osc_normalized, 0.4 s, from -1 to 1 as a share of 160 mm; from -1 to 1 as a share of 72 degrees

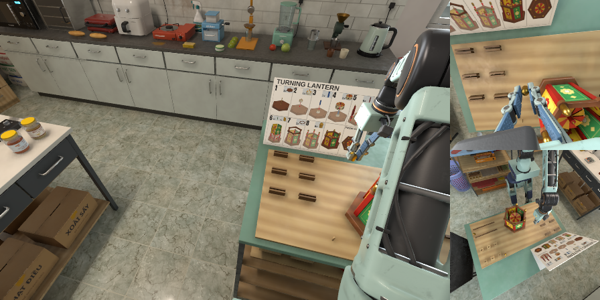R 600 -143 188, 1 1 -100, 18 -98 -1, 17. Base. Camera -1 155 720, 68 17 -71, 25 -97 0

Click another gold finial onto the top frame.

[-0.168, -0.577, 0.271, 0.000, 0.000, 0.000, 0.87, 0.000, 0.000, 0.000]
